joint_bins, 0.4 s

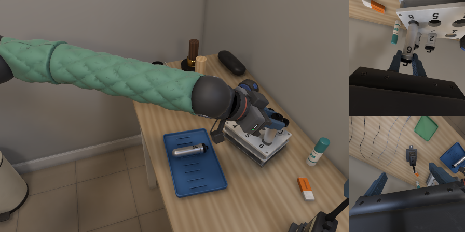R joints -8 124 20 113 124 -86 30, 606 -465 302, 0 0 -100, 0 100 0, 110. L joints 96 12 -94 92 54 -38 50, 856 -304 144, 54 -67 -51, 78 63 -1, 28. Torso joints 541. Camera 365 -277 585, 63 32 -71, 45 -89 0

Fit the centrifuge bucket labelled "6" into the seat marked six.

128 128 128 128 128 128 128 255 124 128 128 128 125 128 128 0 128
